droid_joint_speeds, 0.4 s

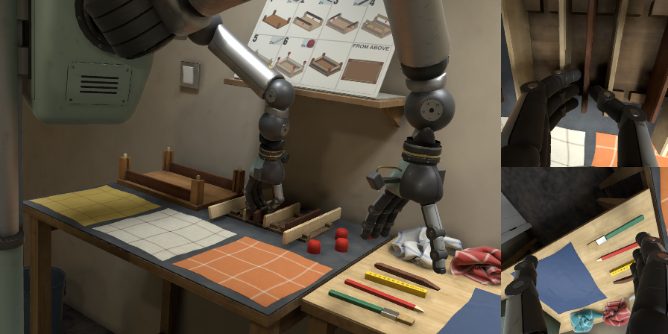R joints -53 132 28 104 -53 16 48, 508 -381 167, 0 0 -100, 0 100 0, 126, tips 0 -75 145, 23 74 147, 0 74 147, -23 74 147. L joints 93 18 -123 87 -67 -5 -86, 558 168 51, 9 20 -98, 42 -90 -14, 13, tips 0 16 145, 23 -14 147, 0 -15 146, -23 -15 146. Torso joints 790. Base. Camera -138 -969 480, 48 85 -24, 88 -47 9

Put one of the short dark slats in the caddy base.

[0.00, 0.00, 0.00, 0.00, 0.00, 0.00, 0.00, 0.00, 0.000, 0.000, 0.000, 0.000, 0.000, 0.000, 0.000, 0.000, 0.000, 0.000, 0.000, 0.000, -0.04, -0.01, -0.02, -0.04, 0.03, -0.02, -0.01, 0.90, 0.000, 0.000, 0.000, 0.000, 0.000, 0.000, 0.000, 0.000, 0.000, 0.000, 0.000, 0.000, 0.000, 0.000, 0.000, 0.000]
